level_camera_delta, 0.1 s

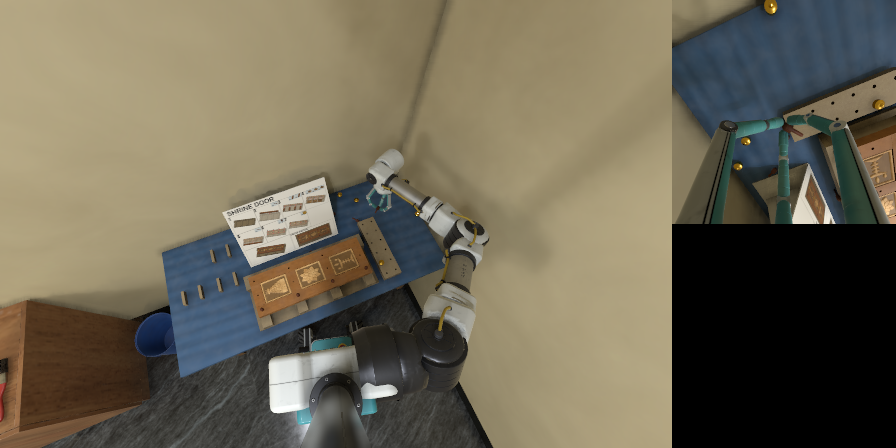R 188 1111 615, 0 100 -5, -50 -5 -86, 10, tips 0 -8 199, 11 6 200, -13 7 200. Base. Camera 1234, 0 90 43, 100 0 0

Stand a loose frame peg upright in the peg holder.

R494500494502457501490t500501500i497500499m503499499
